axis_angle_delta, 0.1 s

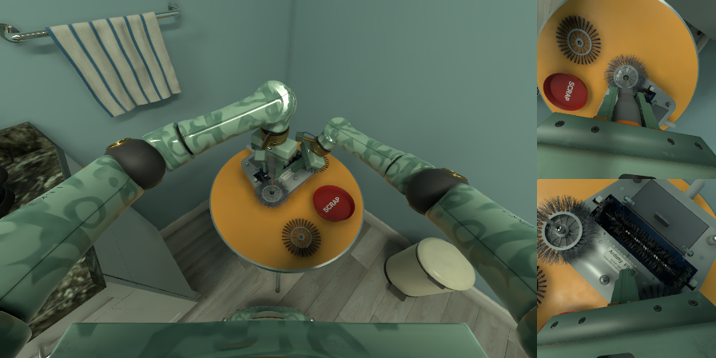R 611 -102 811, 3 52 -85, 99 13 11, 0. L 500 -11 930, -2 2 -100, 56 83 0, 32. Base. Head 0 52. Camera 152 0 1335, 62 0 -79, 0 -100 0

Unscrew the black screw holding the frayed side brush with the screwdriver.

right position: -0.1 0.0 -0.8; rotation: -0.97 0.19 0.14 0.4
left position: 0.1 0.0 -0.2; rotation: 0.00 0.00 1.00 6.0; gripper: 0.0
base: 0.0 0.0 0.0
